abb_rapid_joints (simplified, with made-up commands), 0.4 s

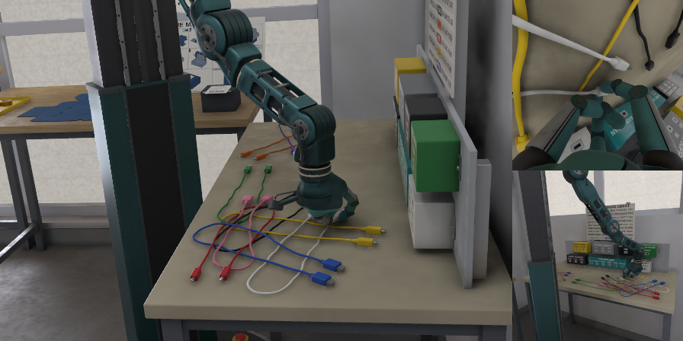R joints -15 28 34 0 -62 -107, 423 186 9, -34 54 -77, -41 65 64, 21, tips 0 29 105, 12 7 150, -12 7 150. Torso joints 834. Base. Camera 1424 -544 554, -83 46 -33, 51 86 -7
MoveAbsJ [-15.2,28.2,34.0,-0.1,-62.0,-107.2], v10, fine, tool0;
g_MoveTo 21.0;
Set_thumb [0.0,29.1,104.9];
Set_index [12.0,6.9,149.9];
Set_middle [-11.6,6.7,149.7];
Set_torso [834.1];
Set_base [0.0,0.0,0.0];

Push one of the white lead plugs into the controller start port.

MoveAbsJ [-18.1,23.1,45.9,-0.1,-68.8,-104.3], v150, fine, tool0;
g_MoveTo 6.3;
Set_thumb [0.0,29.0,104.8];
Set_index [-5.4,-2.7,138.6];
Set_middle [5.8,-2.9,138.4];
